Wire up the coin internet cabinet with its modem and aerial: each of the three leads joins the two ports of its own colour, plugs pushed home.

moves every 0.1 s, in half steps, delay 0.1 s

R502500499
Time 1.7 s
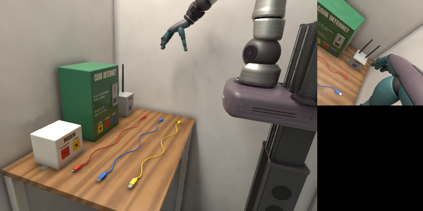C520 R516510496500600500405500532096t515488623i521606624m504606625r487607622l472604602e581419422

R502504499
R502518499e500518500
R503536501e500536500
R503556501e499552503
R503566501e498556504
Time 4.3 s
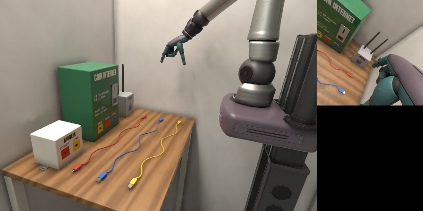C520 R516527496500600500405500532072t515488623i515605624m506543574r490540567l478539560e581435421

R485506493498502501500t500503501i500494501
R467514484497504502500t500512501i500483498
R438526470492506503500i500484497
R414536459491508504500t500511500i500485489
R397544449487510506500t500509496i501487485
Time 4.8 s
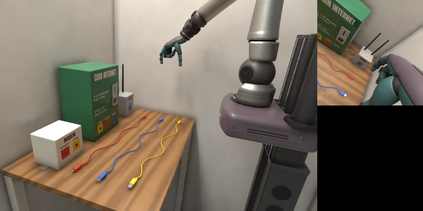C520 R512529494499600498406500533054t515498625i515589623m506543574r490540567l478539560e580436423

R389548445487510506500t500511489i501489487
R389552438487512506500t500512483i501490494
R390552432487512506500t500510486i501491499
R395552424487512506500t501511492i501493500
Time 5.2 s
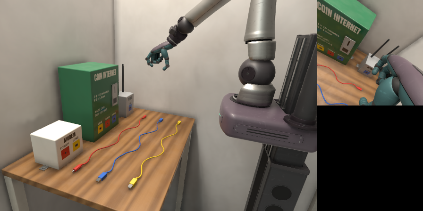C520 R494536485496600491408500538032t516512614i516574608m506543574r490540567l478539560e574437429

R400552418487510506500t502511498i501495500
R406552412489510505500t502511499i501496500
R412552407489510505500t500504498i501494497m500500499r500500498l501500499
R416552402489510505500t500498500i500498500m500501500r500500499l501500500
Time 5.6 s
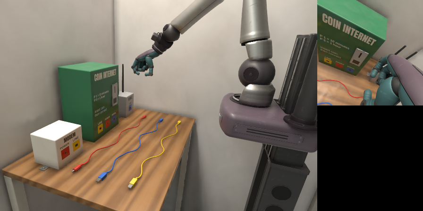C520 R477545472493599485410500544015t517525607i518566608m506543574r490540567l478539560e565439434

R422554401489510505500t500500501m500500501
R429554396490510507500t500502501m500500501
R434556390492510506500t500504500
R443556384492510506500t501509496i502491496m500500498r500500499l500500499
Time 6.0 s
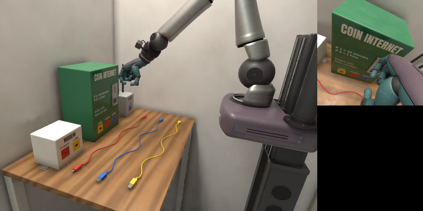C520 R464554456490597479413501549012t517527607i518564608m506543575r490540566l479539559e554442433

R449556382491510504500t500502500i500501500m500500499r500500501l500499500
R455554381492510506500i499502501m500500501
R459554380492510506500m500500501r500500501l500500501
R467554377492508506500
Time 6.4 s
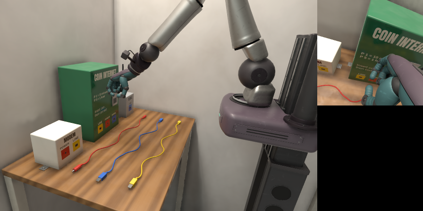C520 R454563437486596475416502554007t517531606i518563607m506543574r490540566l479539559e543446427

R473556376492508506500t500499500
R483556373490508507500
R491556373491508508500
R498556373491508508500
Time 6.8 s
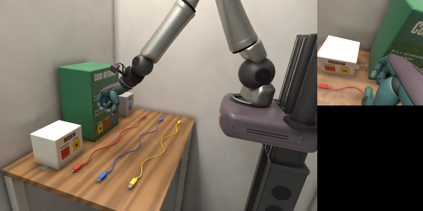C520 R449572417482594471418502557009t517530607i518564608m506543574r490540566l479539560e533452419

R497560376493506507500e444548464
R488572387493506507500
R477588407495504506500
R461598439496504505500
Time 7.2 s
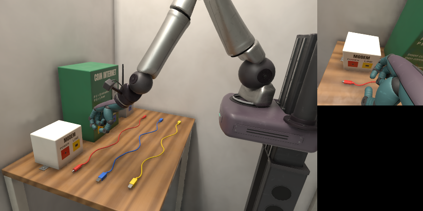C520 R447582397477592468420501560009t517529607i518564608m506543574r490540566l479539560e524459413

R452602472
R453586496
R463566506
R478538507
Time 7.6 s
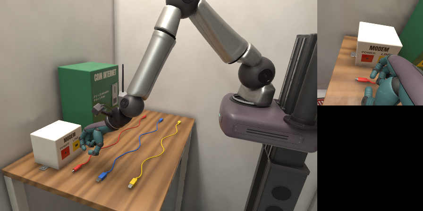C520 R440598389475591467421500562009t517529607i518564608m506543574r490540566l479539560e512474410

hold
hold
hold
hold
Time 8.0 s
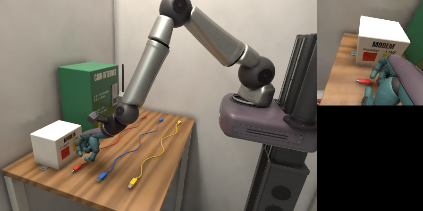C520 R437603390474591467421500562009t517529607i518564608m506543574r490540566l479539560e509478411

hold
hold
R504496502
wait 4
R498506504498498501500
R492518510498494501500
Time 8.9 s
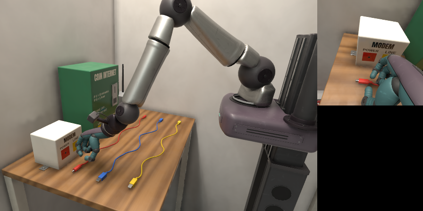C520 R437603390474591467421500562009t517529607i518564608m506543574r490540566l479539560e509478411

R484534516498490501500
R479544519498488501500
R480546516498488501500
R483544514499490503500
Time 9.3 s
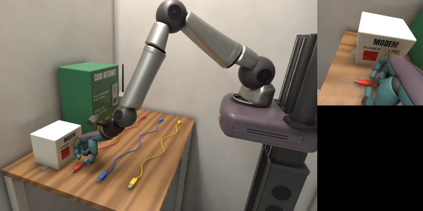C520 R434608392476591465418500558009t517529607i518564608m506543574r490540566l479539560e506483415

R490536510
R495530506
hold
R502508503500500500500
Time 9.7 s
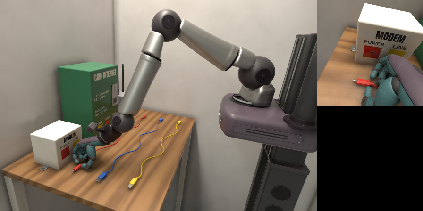C520 R432614393476590464416499555009t517529607i518564608m506543574r490540566l479539560e503490419

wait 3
R501502502
R501504502
hold
R503504501
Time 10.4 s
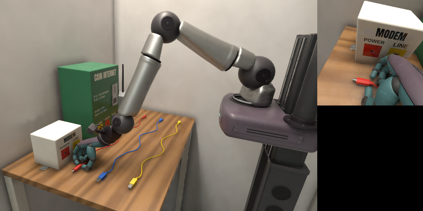C520 R432615393476590464416500555009t517529606i518564608m506543574r490540566l479539560e502491420

hold
Ri500501500
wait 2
R503502501
R501500502t500505500i500496500
Ri500495500
hold
R503500501i501495500
